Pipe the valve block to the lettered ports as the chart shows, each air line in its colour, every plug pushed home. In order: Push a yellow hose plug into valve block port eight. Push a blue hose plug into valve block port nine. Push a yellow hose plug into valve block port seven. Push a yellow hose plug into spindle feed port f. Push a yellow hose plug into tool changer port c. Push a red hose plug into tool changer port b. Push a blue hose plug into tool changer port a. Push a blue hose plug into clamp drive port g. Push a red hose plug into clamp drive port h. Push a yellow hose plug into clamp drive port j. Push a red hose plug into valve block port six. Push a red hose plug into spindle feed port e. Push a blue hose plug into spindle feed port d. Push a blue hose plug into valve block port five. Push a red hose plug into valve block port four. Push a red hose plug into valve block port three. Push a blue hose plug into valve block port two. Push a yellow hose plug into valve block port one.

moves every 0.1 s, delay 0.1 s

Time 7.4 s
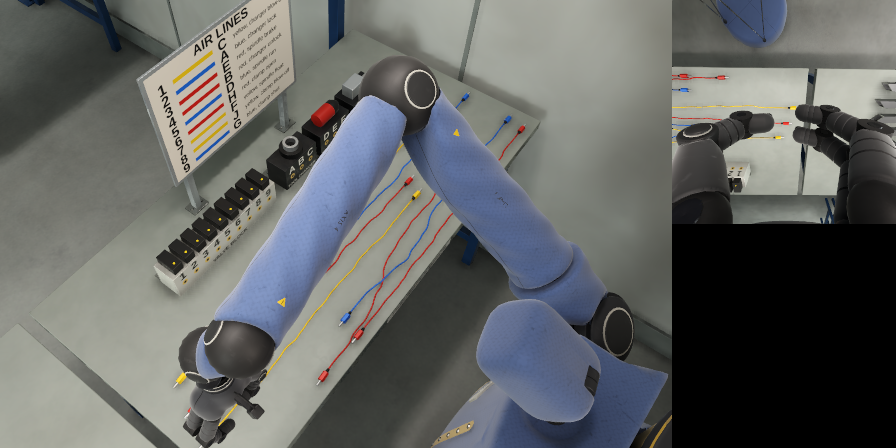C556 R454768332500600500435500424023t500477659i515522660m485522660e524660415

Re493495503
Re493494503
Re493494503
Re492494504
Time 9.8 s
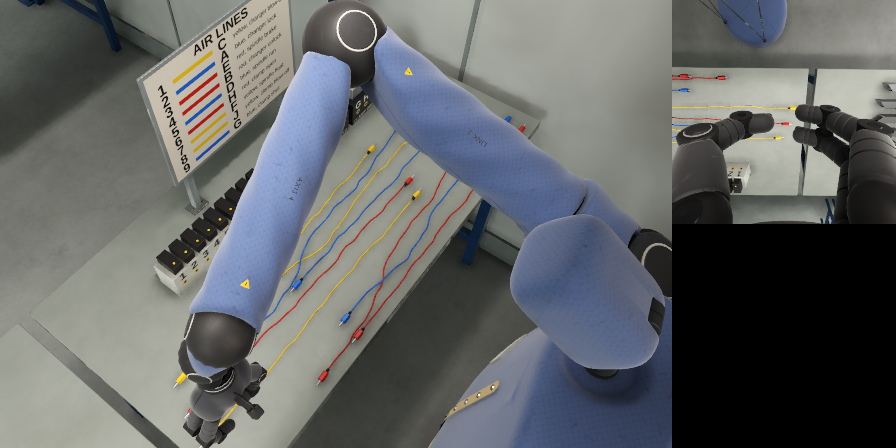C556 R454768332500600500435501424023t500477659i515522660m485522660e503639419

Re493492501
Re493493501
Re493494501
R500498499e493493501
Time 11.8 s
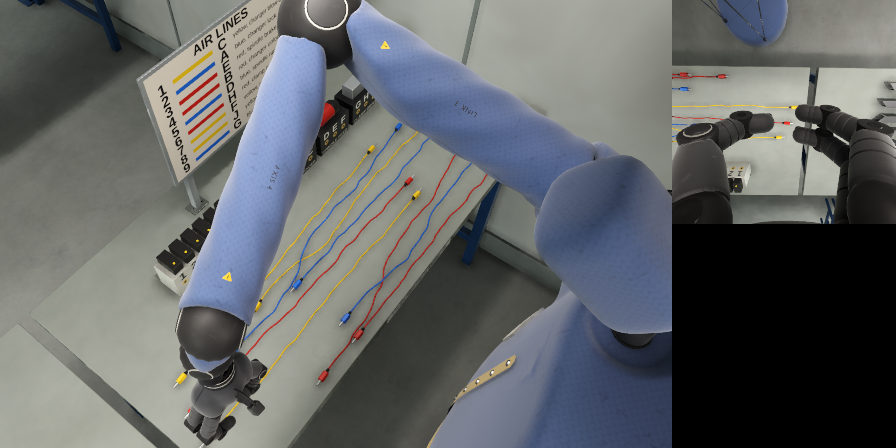C556 R454770336500600500436500423023t500477659i515522660m485522660e497632422

R500515534500488500500e509503523
R500518538500482500500e511501523
R501518541500477501500e513501524
R501519542500473501500e513502524
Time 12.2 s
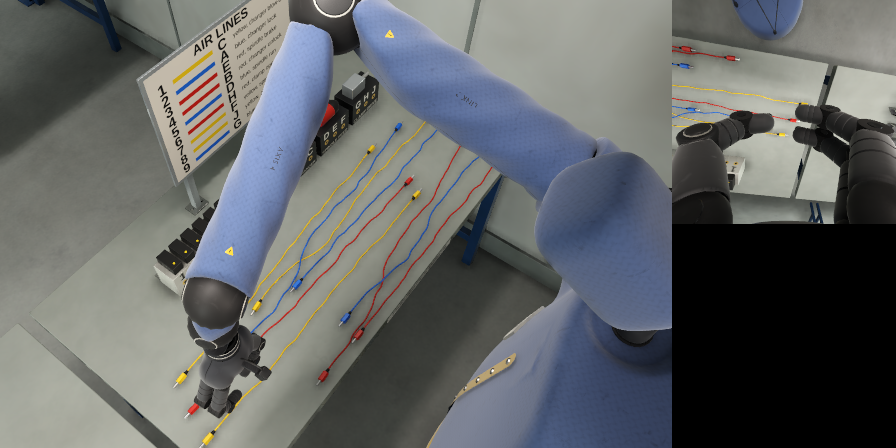C556 R454778352500600500455500411023t500477659i515522660m485522660e501632432

R500518543500472501500e512503521
R500519543500473500500e512503520
R500520542500473500500
R500520542501472501500
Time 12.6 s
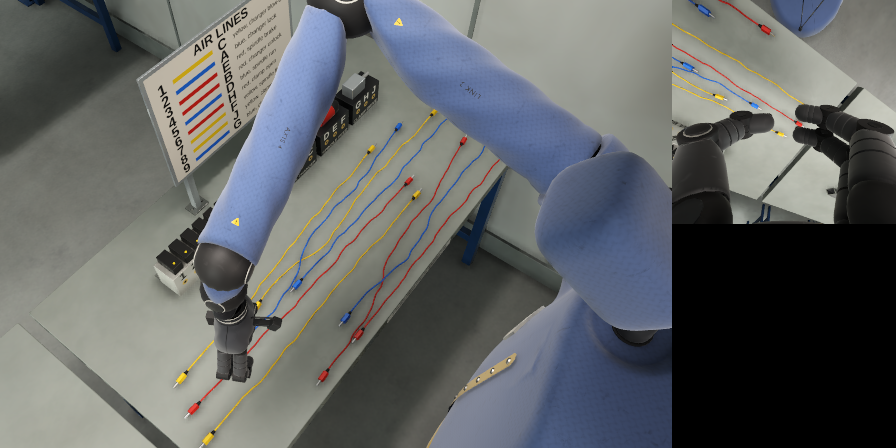C556 R454786372500600499495499400023t500477659i515522660m485522660e507633441

R500520542501472501500
R500520542501473500500
R500521542500473500500e511519525
R499522541500473501500e515530534
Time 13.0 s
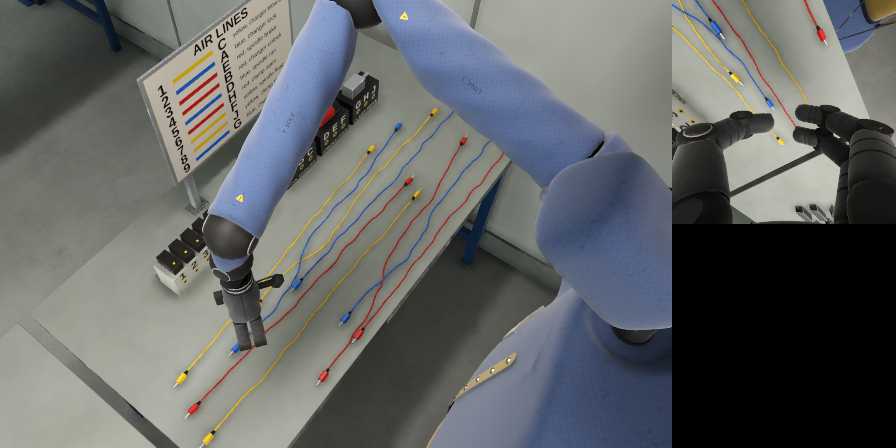C556 R454796391501600500537500407023t500477659i515522660m485522660e512637449

R500524540500473501500e515535533
R500525540501472501500e517540534
R499527539501472501500e518545534
R500530538501474501500e518547531
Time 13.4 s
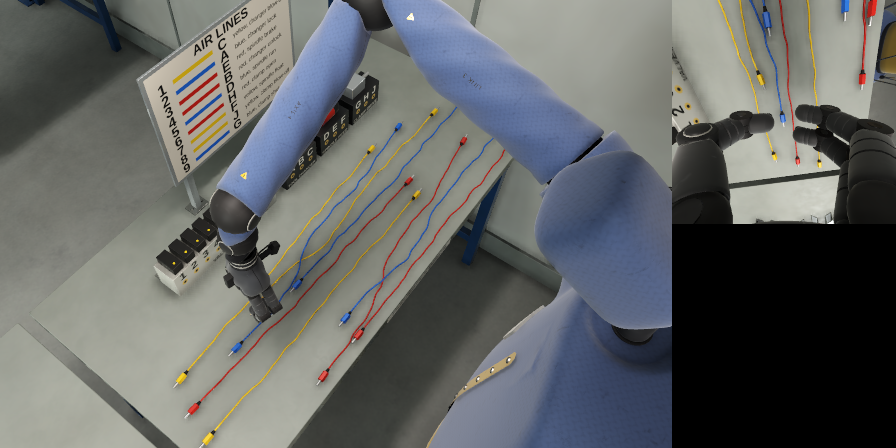C556 R454806407500600499567499426023t500477659i515522660m485522660e517649461

R499531533501480501500e514542523
R500531528501486501500
R500528519501493501500
R500521509e503526506
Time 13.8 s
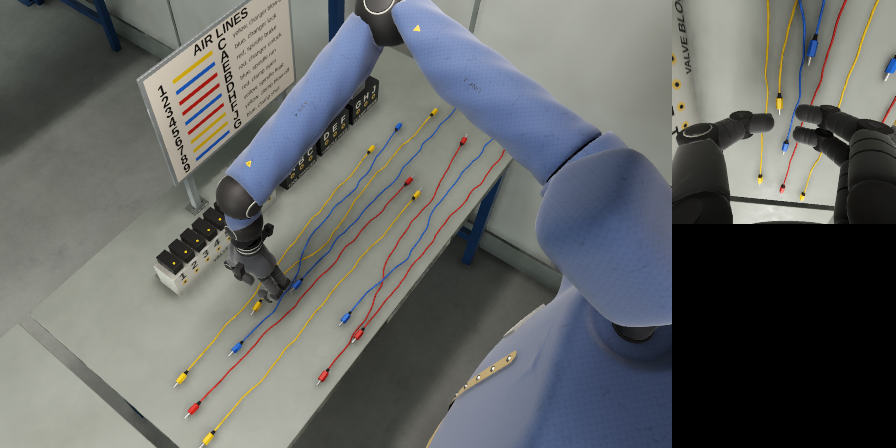C556 R454821424500600499588499452023t500477659i515522660m485522660e524667471

R500514503501499500500e505525507
R500508501e504520505
R500503500
hold
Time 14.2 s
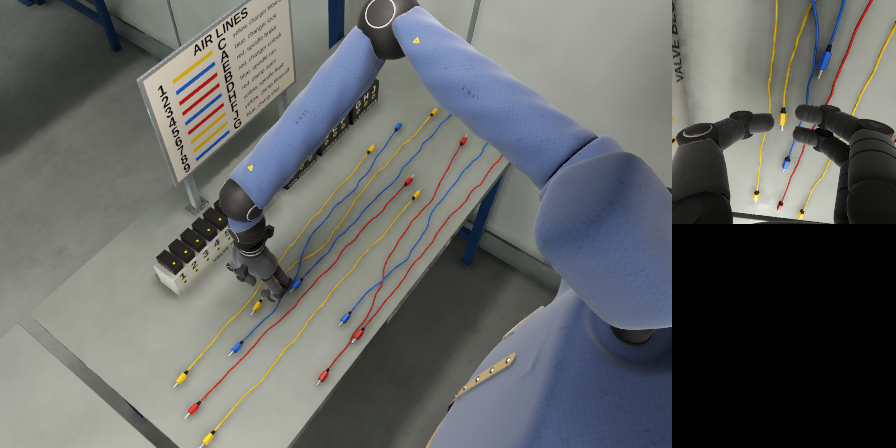C556 R454828426501600500588499453023t500477659i515522660m485522660e525675473

hold
hold
R500499498
hold
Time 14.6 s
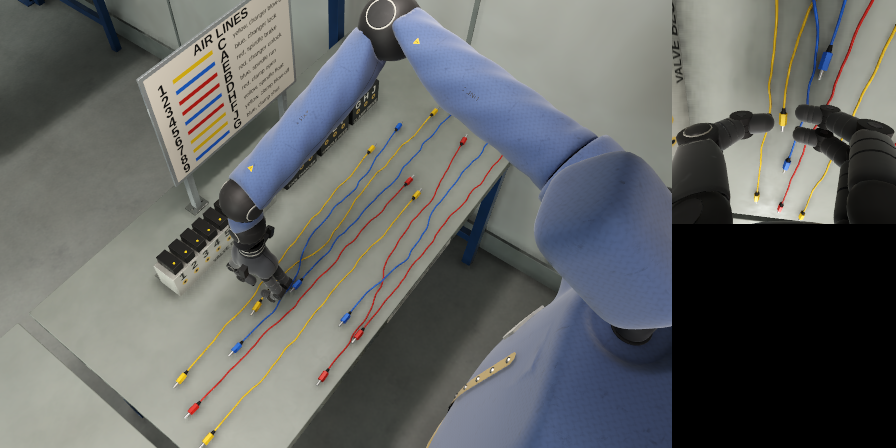C556 R454828425500600500588500453023t500477659i515522660m485522660e525675473

R500499498
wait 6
R499507497
R499516495
R499522494e498528501
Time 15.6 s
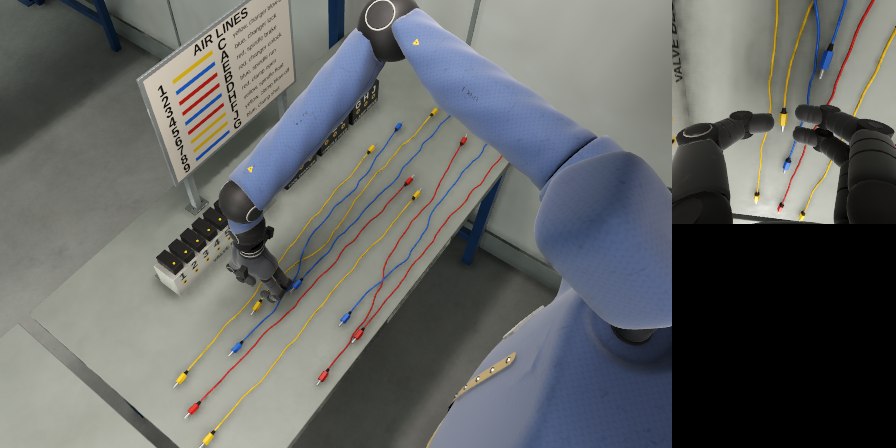C556 R454829425500600500588500453023t500477659i515522660m485522660e525676473

R498524495
R499521497e502530501
R500516497e504522502
R501510499
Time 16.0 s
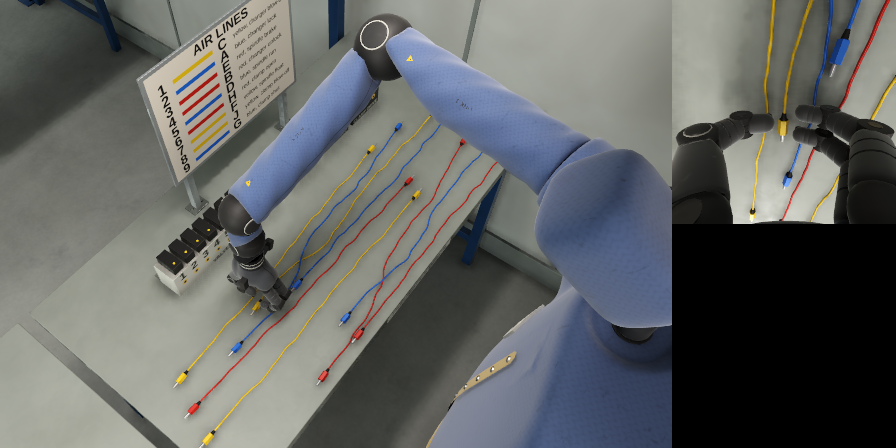C556 R453840424501600500588499453023t500477659i515522660m485522660e524689473

R501506499
R500501499
hold
R500499499500500501500
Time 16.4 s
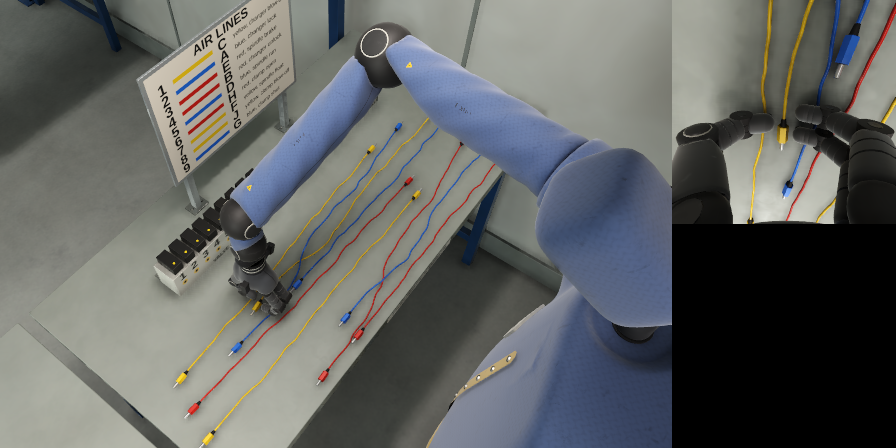C556 R453843424501600500588499453023t500477659i515522660m485522660e524691472

hold
hold
Rt500504500i500496500m500496500
Rt500505500i500495500m500495500
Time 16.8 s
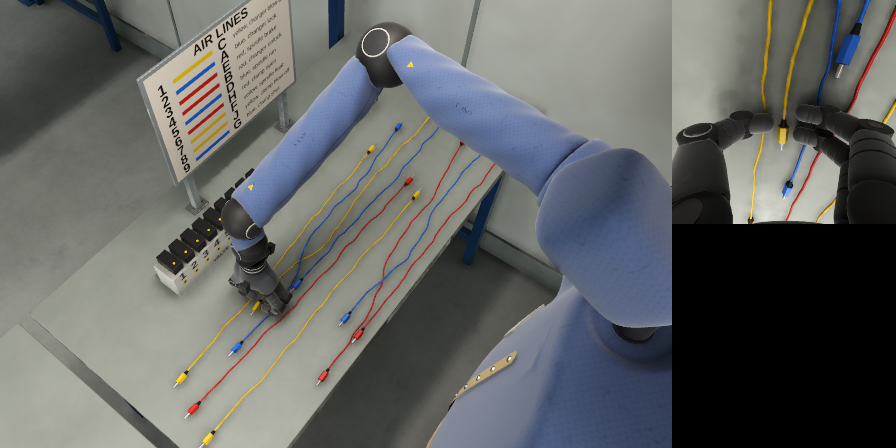C556 R453843424500600500588500453023t500477659i515522660m485522660e524691473

hold
Rt500503500i500495500m500495500
Rt500503500i500495500m500495500
Rt500503500i500495500m500495500
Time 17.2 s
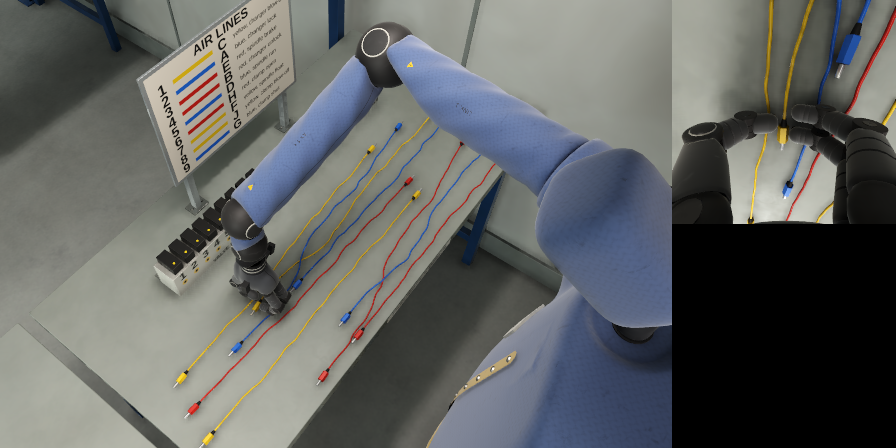C556 R453843424500600500588500453012t500482659i515516660m485516660e524691473

Rt500504500i500495500m500495500
Rt500504500i500495500m500495500
Rt500504500i500495500m500495500
Rt500499500i500495500m500501500
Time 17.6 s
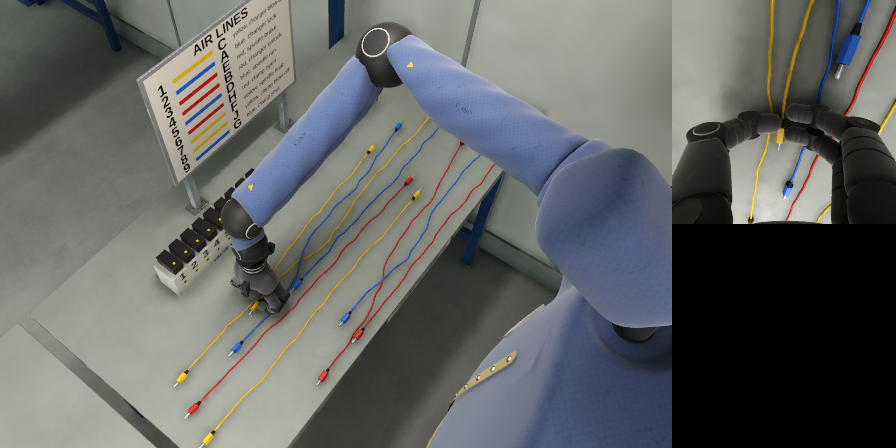C556 R453843424500600500588500453003t500486659i515511660m485511660e524691473

Ri500495500
Ri500495500m500501500
Rt500502499i500500499m500498499
Rt500504499i500500499m500496499
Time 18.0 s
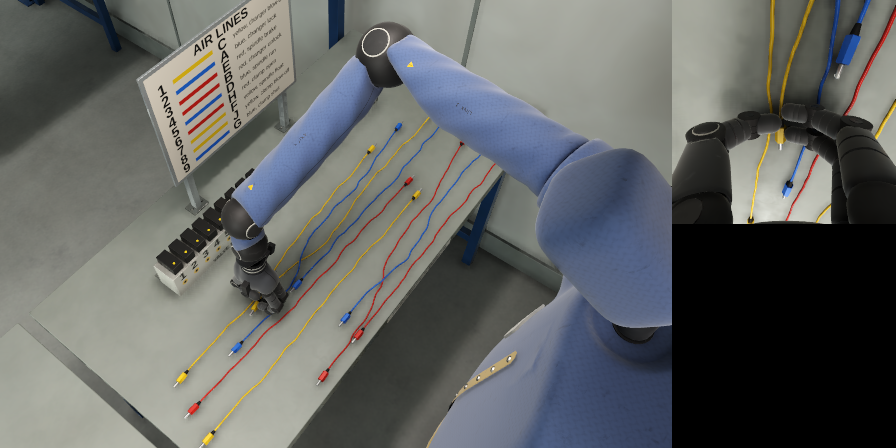C556 R453843424500600500588500453001t500485659i515505660m485512660e524691473

R500498498m500497499
R501495499
R501491500m500497499
R501485501
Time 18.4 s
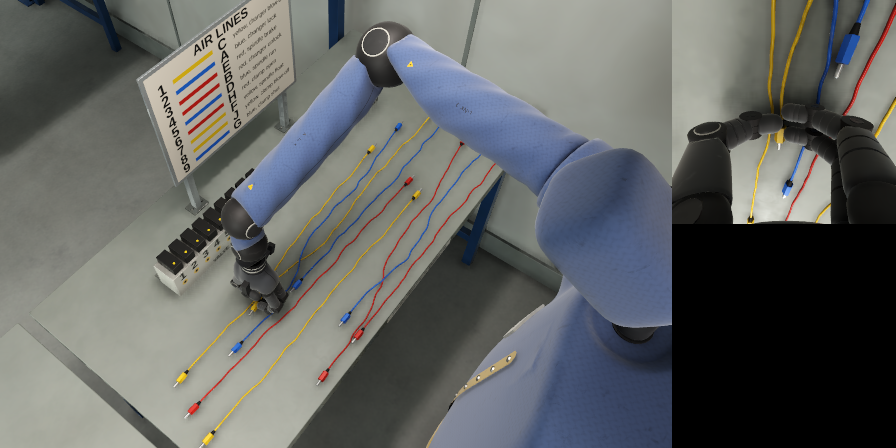C556 R454842424500600500588500453000t500487659i515506660m485511660e525690473

R502481502500502500500
R503476504500506500500
R504473505500510500500t500503498i500498499
R505473509500515500500
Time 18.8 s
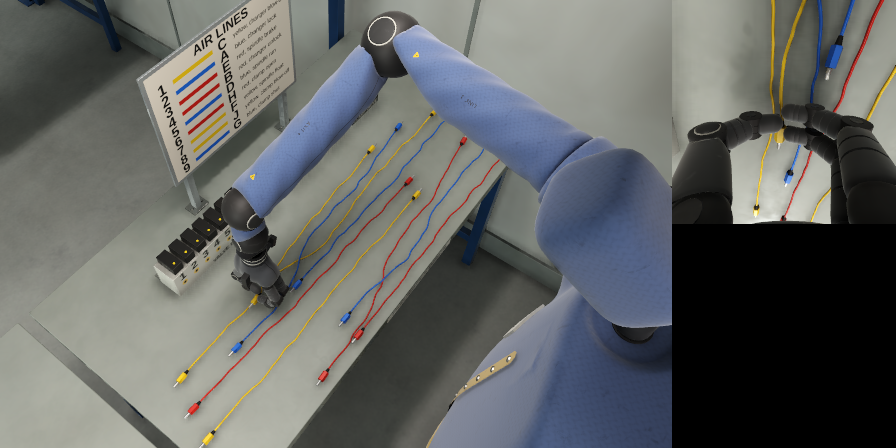C556 R454835425499600500586500450000t500487659i515506660m485510660e527686476

R507477514499519499500m500497498e517491513
R509480519499523500500t500504498m500496498
R511483524499526500500i500498499
R513486527499528500500i500497499
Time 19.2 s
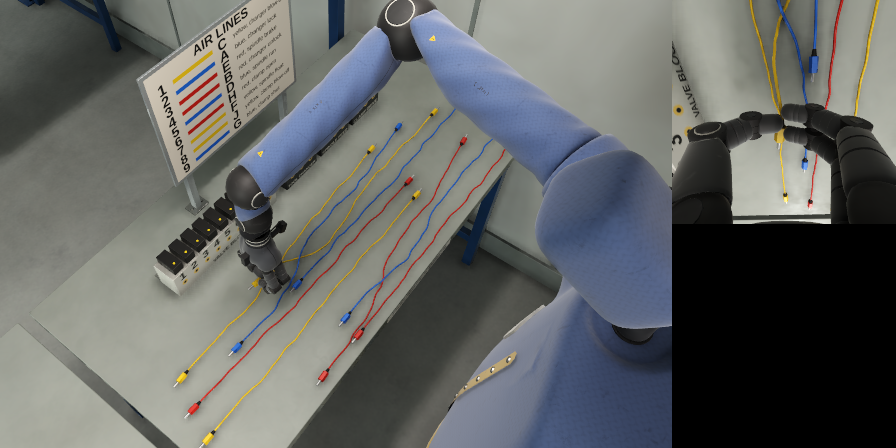C556 R458824433498600499565501424000t500487658i515506660m485510660e539681484

R513490527499527501500t500505497i500497498m500495497
R514494528500527501500
R513496529500527501500
R512498529500527501500m500495498
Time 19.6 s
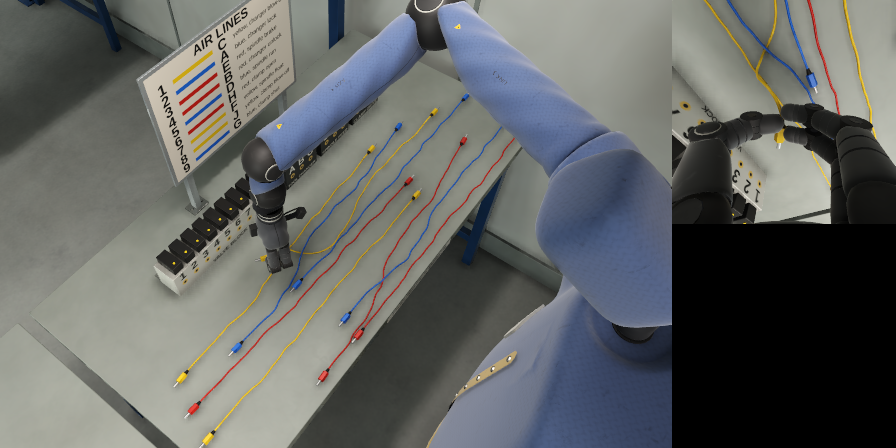C556 R464820446496600499529500404000t500488658i515505659m485510660e552683491

R512499529500528500500
R511501529500527500500
R508503530500527501500
R504506530501527501500e513505505
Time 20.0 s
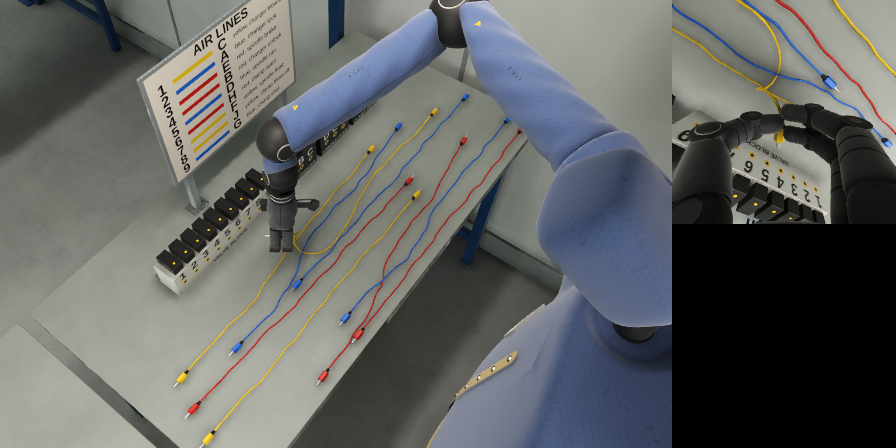C556 R468820457496600500492500400000t500488658i515505659m485510661e560686495

R500510530501526501500e506506502
R493513527501521501500e501513500
R488517523501515501500e494516497
R486516517501508501500e489514495
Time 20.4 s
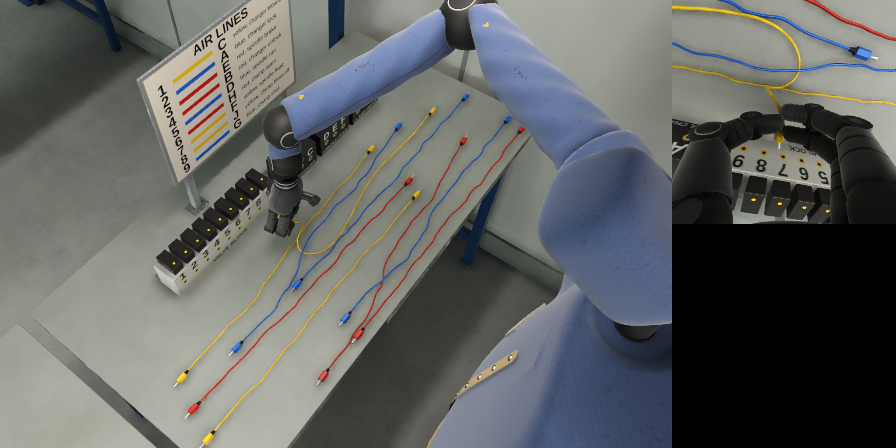C556 R468826472495600503453500412000t500488658i515505659m485510661e563691496

R486512511501503500500
R491509505
R494504503
hold
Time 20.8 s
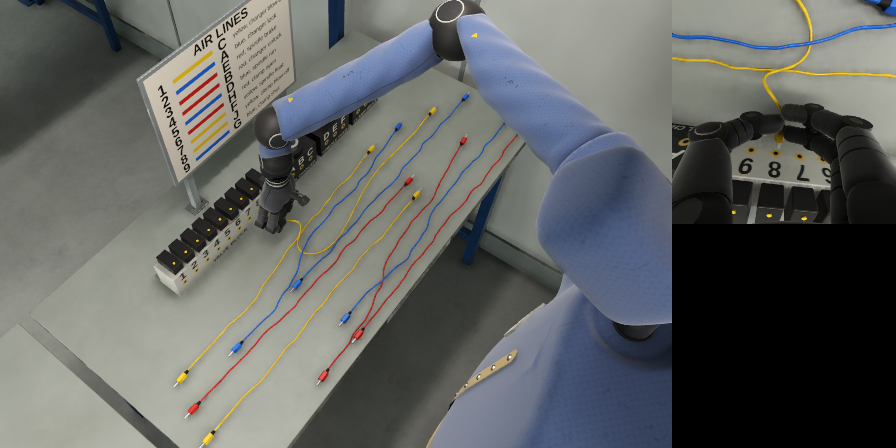C556 R463832477496600504449501414000t500488658i515505659m485510661e559694494

R500499499500500501500
hold
hold
hold
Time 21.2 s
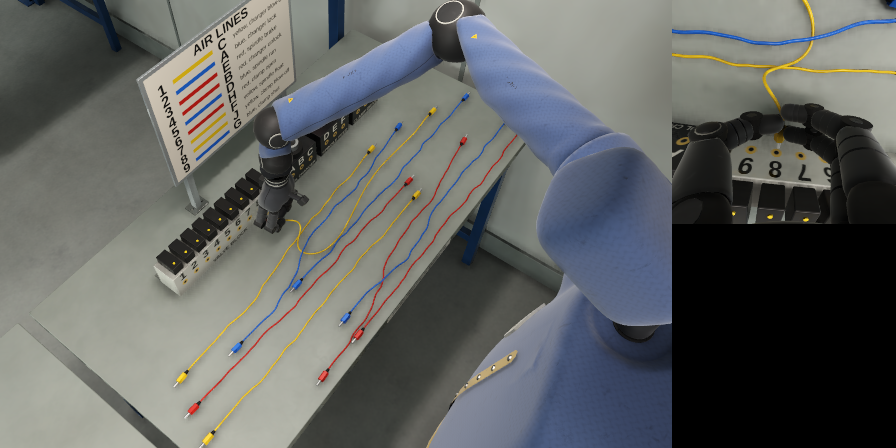C556 R462832478495600503449500414000t500488658i515505659m485510661e560694494

hold
hold
R497500500501501501500
R494501502501503501500
R493502502501504501500
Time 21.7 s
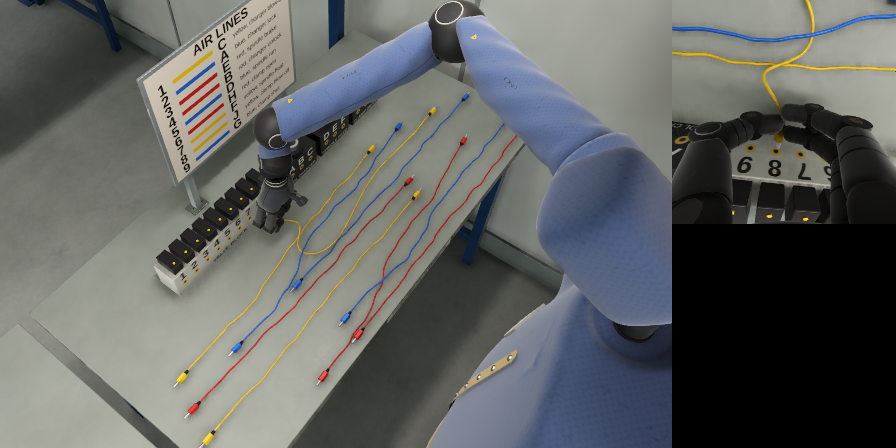C556 R461833478494600504447500415000t500488658i515505659m485510661e559695494

R493502502501503502500
R495502502
R497502502
R497501501
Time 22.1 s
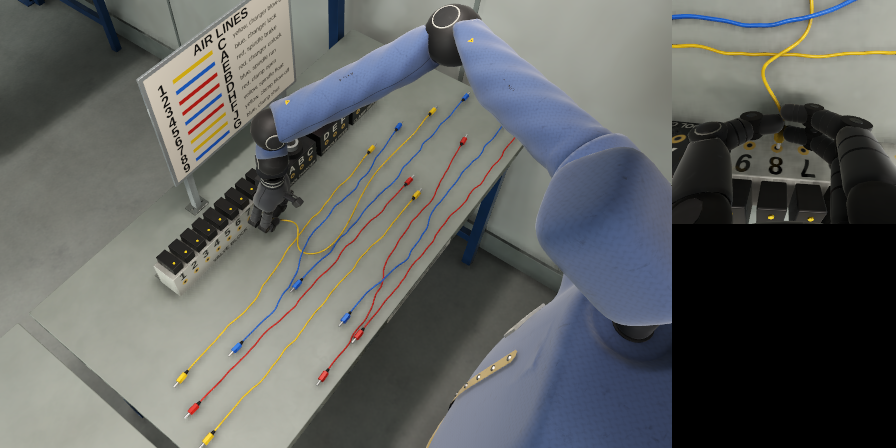C556 R458834480492600505445500416000t500488658i515505659m485510661e558697493

R497501501501500500500
R496499501
R496498501
R497498501
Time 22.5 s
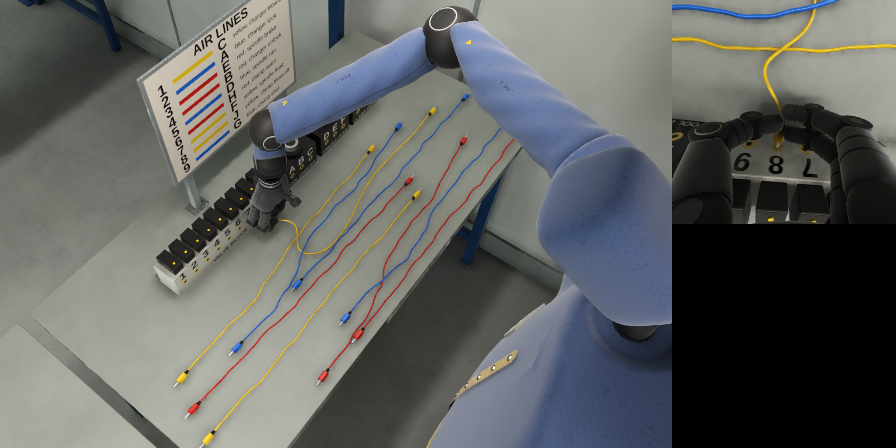C556 R457835481493600506445501417000t500488658i515505659m485510661e557697493

hold
hold
R495498502t500505497i500496498m500494497
R492497505t500508496i500494497m500492496
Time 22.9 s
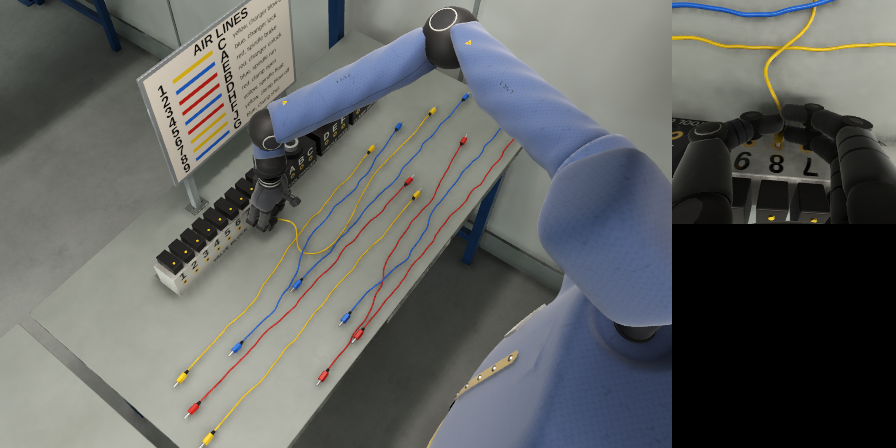C556 R457835481492600506445501416000t500488658i515505659m485510661e557697493

R491497505t500509495m500491495
R490497506i500494497
R489497506
R490498505
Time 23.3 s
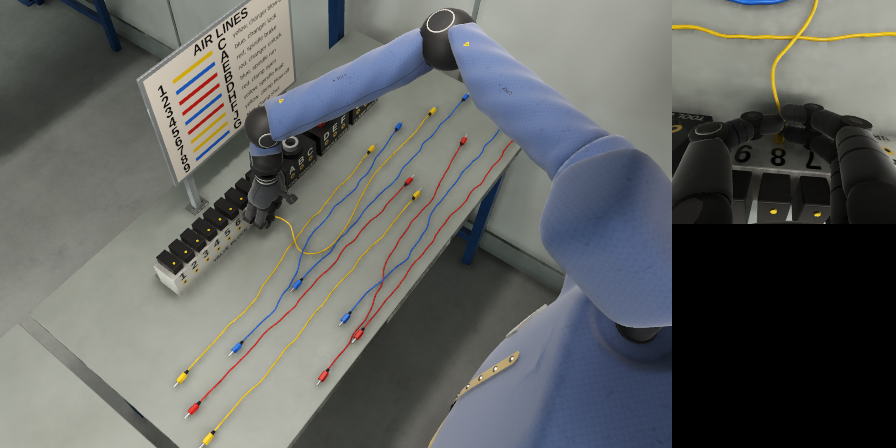C556 R455835483493600506445501417000t500489658i515505659m485510661e555697492

hold
R491498504
R494498502
R498498499e499497500
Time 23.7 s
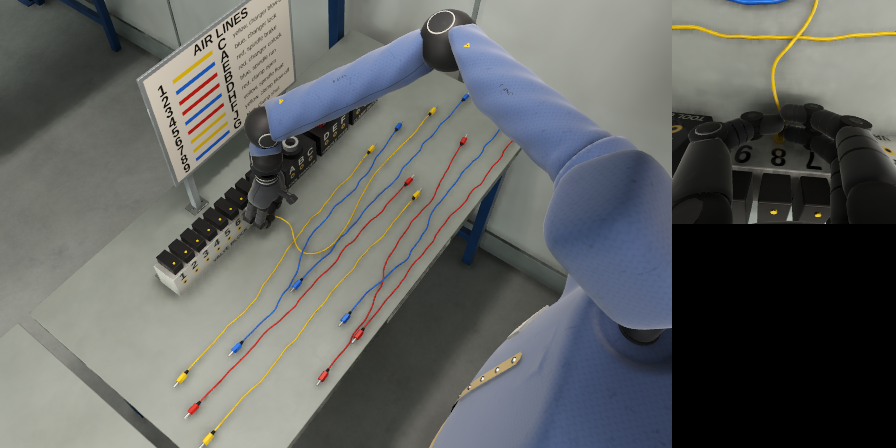C556 R455835483493600506445501417000t500489658i515505659m485510661e555698492

R499498498500500500500
R500498497
R500497497
hold
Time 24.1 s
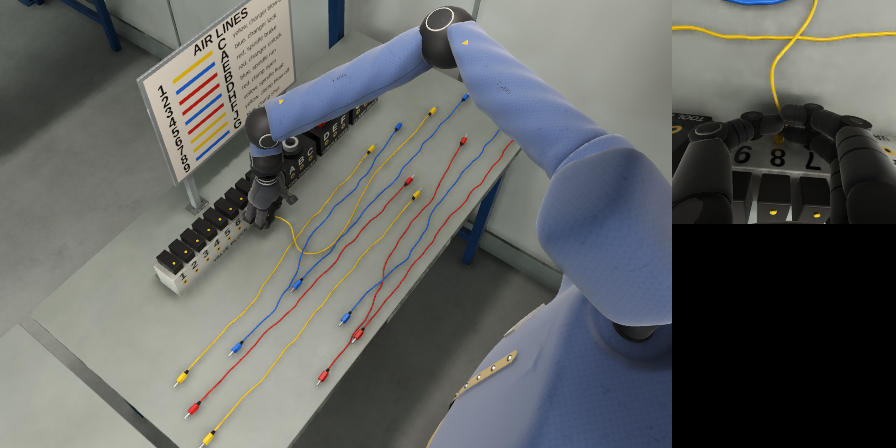C556 R455835482492600506445501417000t500489658i515505659m485510661e555696492

hold
hold
Rt500504497i500500498m500496496
R501498498t500495499i500510500m500505498
Rt500489501i500516501m500512499
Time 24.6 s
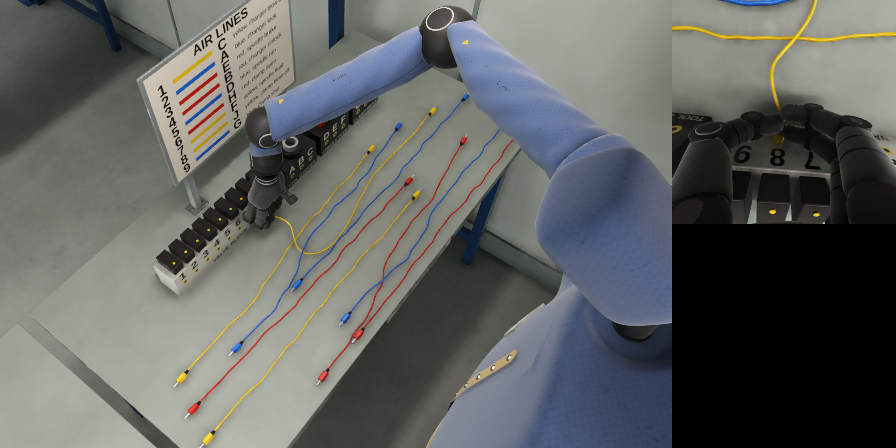C556 R455835482493600506445501417000t500488658i515505659m485510660e555696492

Rt500488502i500516502m500512500
Rt500492501m500508501
Rt500497500i500504500
Ri500501500
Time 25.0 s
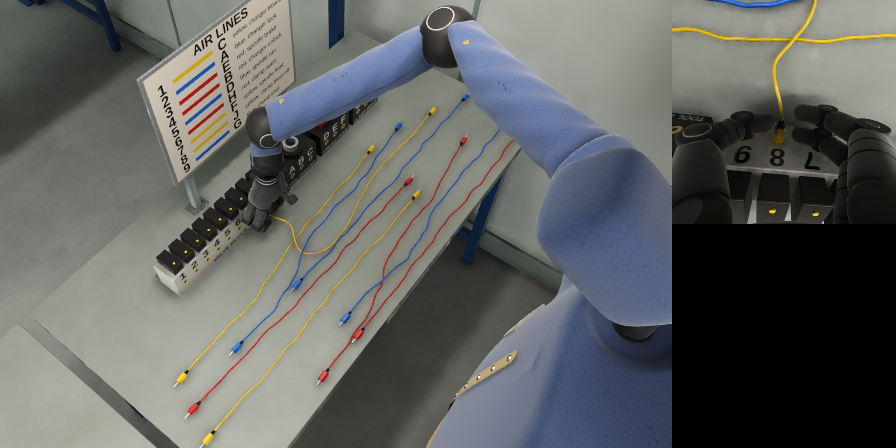C556 R455834482492600506445501417023t500476659i515522660m485522660e555696492

hold
R500499498
R501498497
R504494496
R507488494
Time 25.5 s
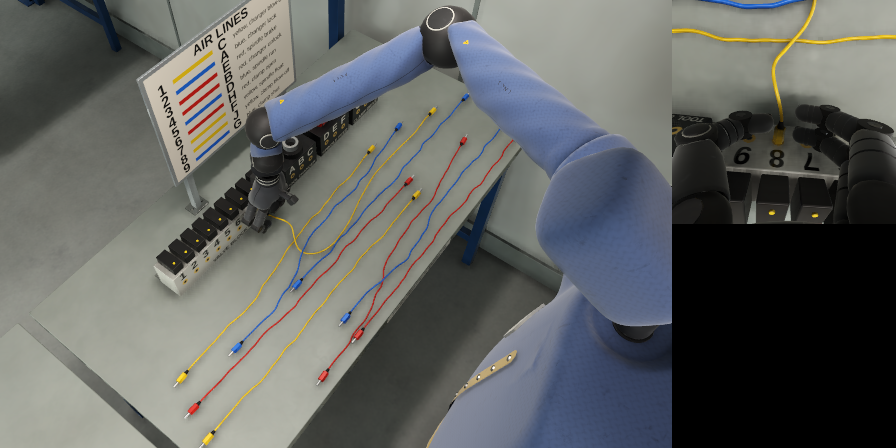C556 R456834481492600506445501417024t500476658i515522660m485522660e556696492

R512482489500497500500
R517478485500493500500
R518479484500486499500
R516482483499480498500
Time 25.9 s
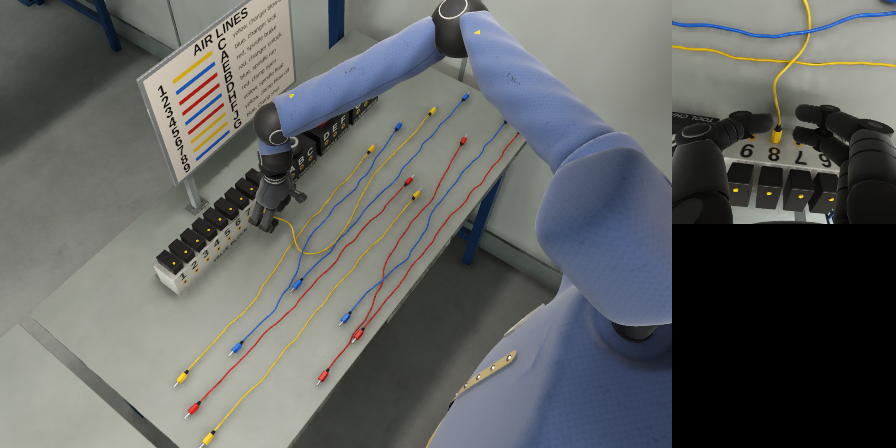C556 R462826476492600505455501411024t500476658i515522660m485522660e562690495

R515486480499475498500e505486503
R515487478499473498500e503484502
R515490476500472497500e499487500
R513491475500472498500e499488500
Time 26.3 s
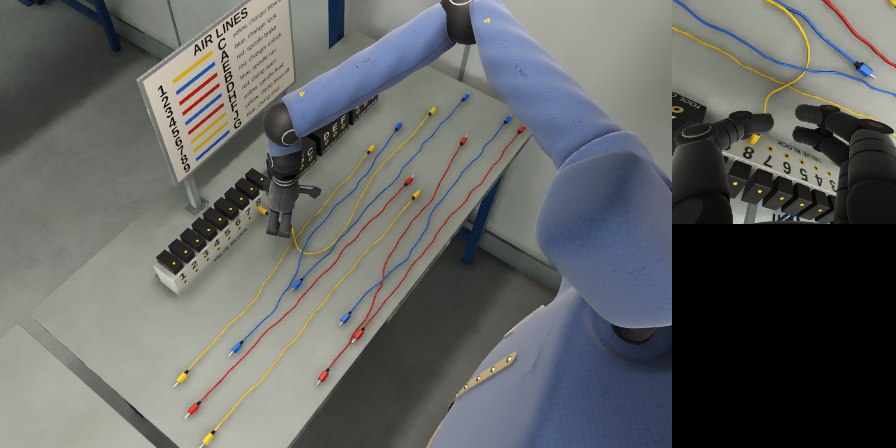C556 R468821469493600502487501401024t500476658i515522660m485522660e564685496

R514496473500472498500e496492498
R513495473500472498500
R512497472500472497500
R511499472500472497500
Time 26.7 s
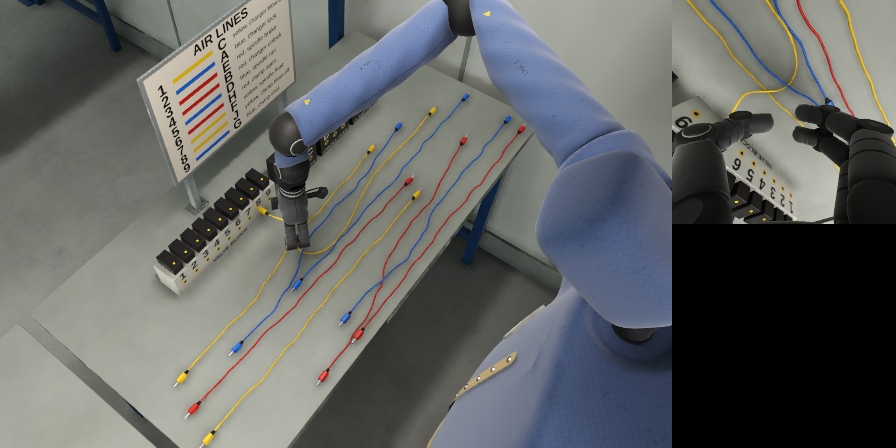C556 R474819456496600499535501406024t500476658i515522660m485522660e562679496

R511501472501472498500e488494495
R511503473501472498500e486493494
R511506474501475498500
R510509477500480499500
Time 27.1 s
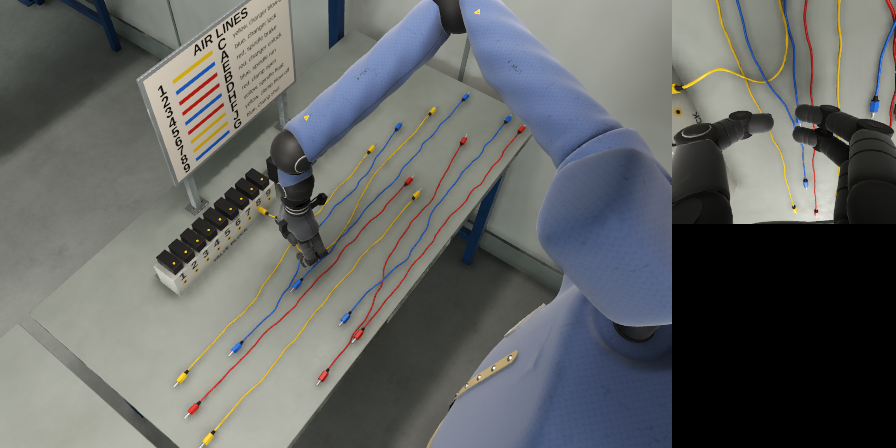C556 R478821446499600500567500426024t500476658i515522660m485522660e558676494

R507513483500487499500
R505517488500492500500
R502514493500496500500
R501508497
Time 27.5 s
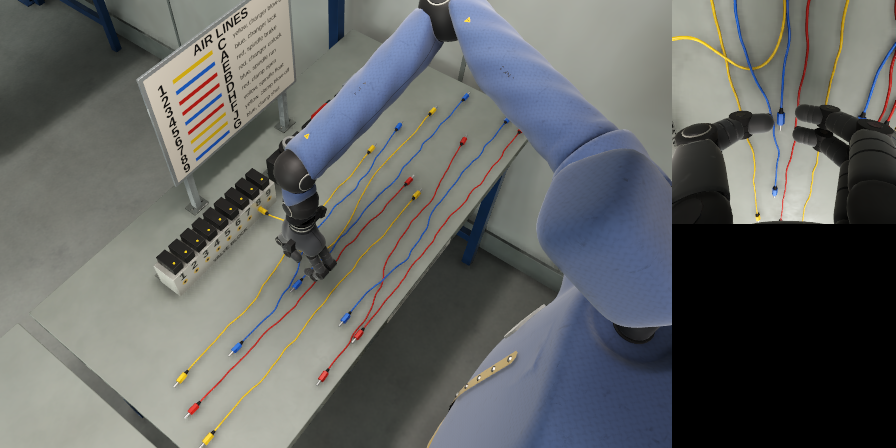C556 R481828440500600500580500440024t500476658i515522660m485522660e553680492

R500503498
hold
hold
hold
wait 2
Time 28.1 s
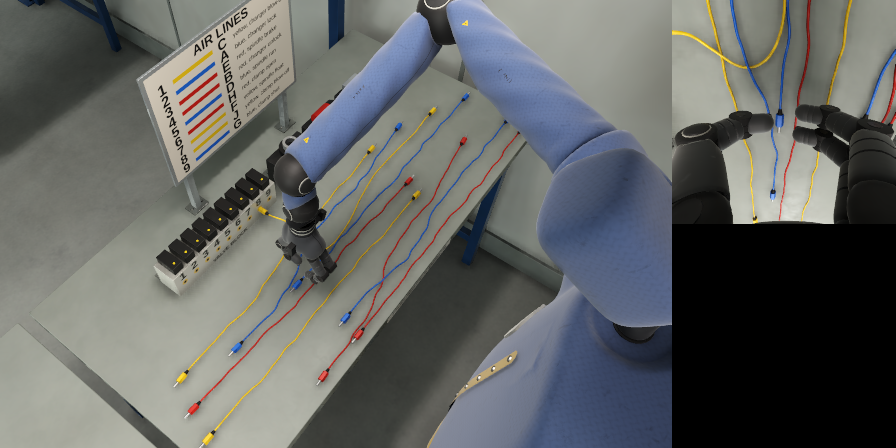C556 R481829439500600500580500439024t500476658i515522660m485522660e553681492

hold
R501498500
hold
hold
R500499498
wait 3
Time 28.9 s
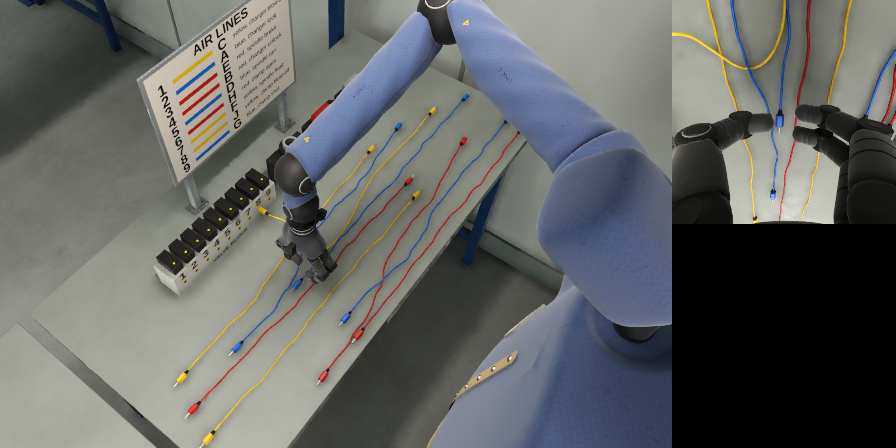C556 R481829440500600500580500439024t500476658i515522660m485522660e553681492

hold
R499506497
R497515495
R496521493501500500500e488515494
R497522494
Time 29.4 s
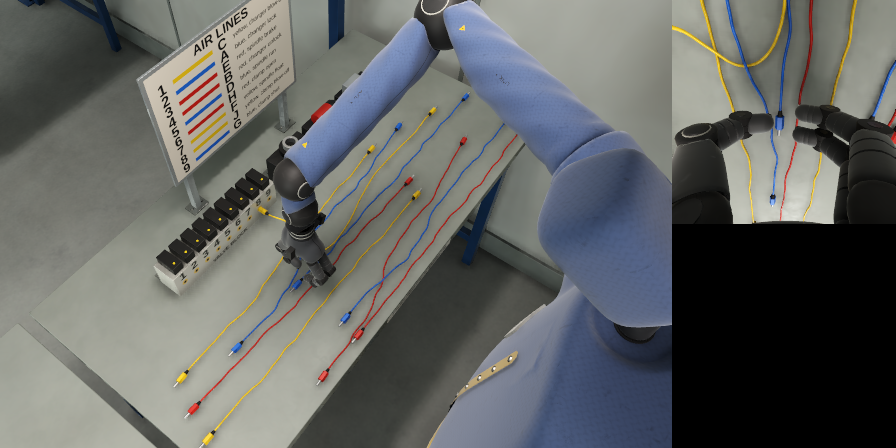C556 R480833439500600500580500439024t500476658i515522660m485522660e552684491

R498520496
R499514497
R501509498
R501505499
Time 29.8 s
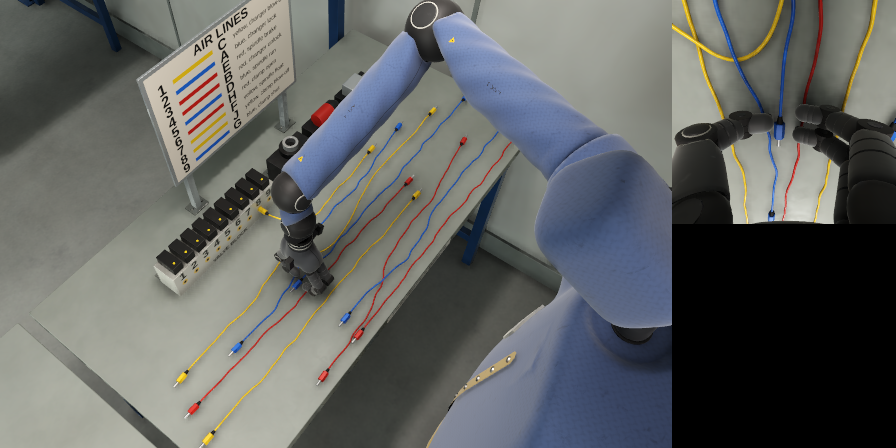C556 R480842438500600500580500440024t500476658i515522660m485522660e548689489

R500502499
hold
hold
Rt500505500i500496500m500496500
Ri500495500m500495500
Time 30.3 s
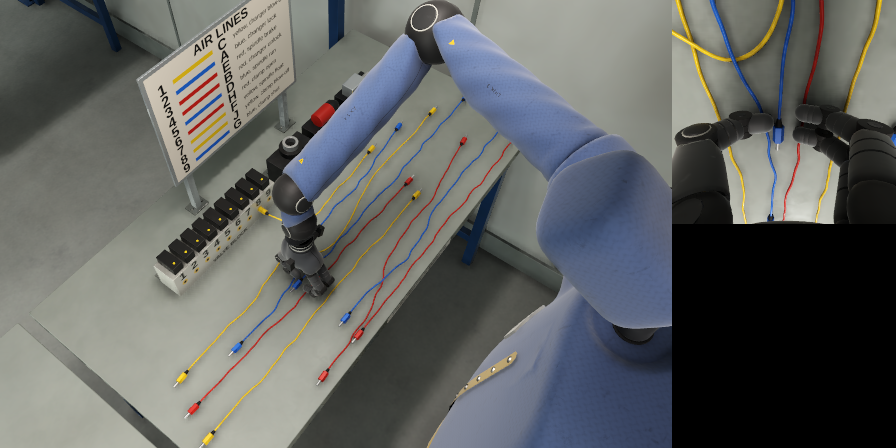C556 R480843438500600500580500440022t500477658i515522660m485521660e548691489

Rt500505500i500495500m500495500
Rt500503500i500495500m500495500
Rt500503500i500495500m500495500
Rt500503500i500495500m500495500
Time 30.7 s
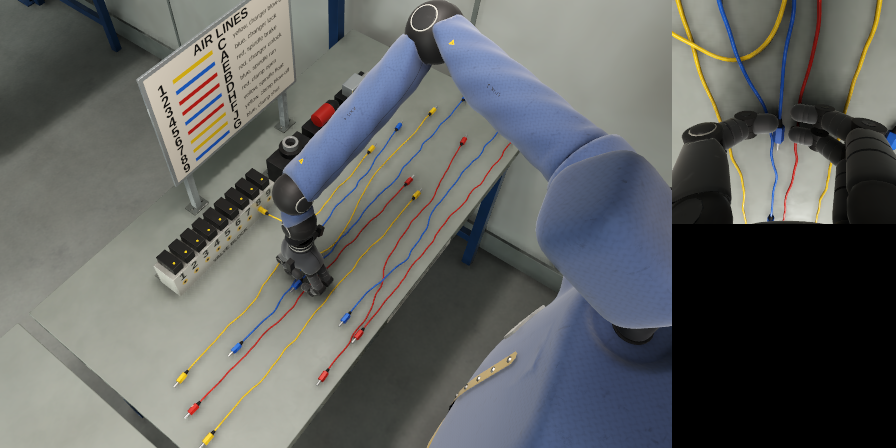C556 R480843438500600500580500440010t500482658i515515660m485515660e548691489

Rt500503500i500495500m500495500
Rt500504500i500495500m500495500
Rt500504500i500496500m500495500
Rt500499500i500496500m500501500
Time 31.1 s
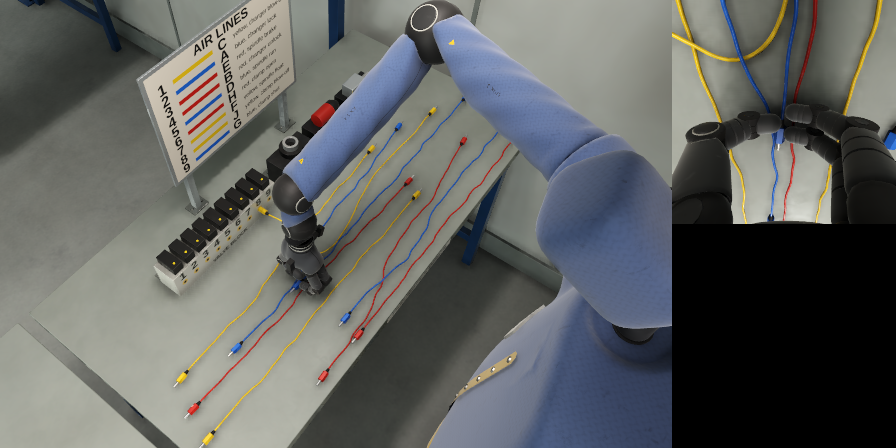C556 R480843438500600500580500440002t500486659i515510660m485511660e548691489

Ri500496501m500501500
Ri500496501
Ri500495500
Rt500502500i500499500m500499500
